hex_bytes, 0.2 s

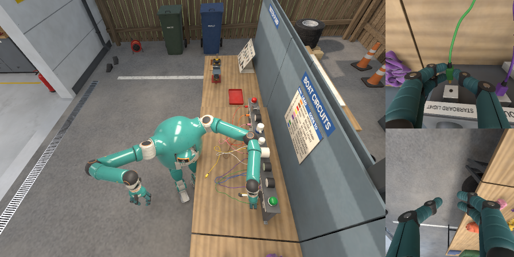R -357 1042 301, 1 97 -23, 99 2 14, 28, tips 0 -23 145, 12 22 147, -12 22 147. L 303 1216 334, 18 98 -12, 18 9 98, 9, tips 0 13 145, 12 -13 146, -12 -12 147. Base. Camera 2197, -5 78 62, 100 7 0

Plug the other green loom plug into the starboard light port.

800800800800800800C778008008008008008008008008007E780C811800800800FFF800800800800800800800800800800800800
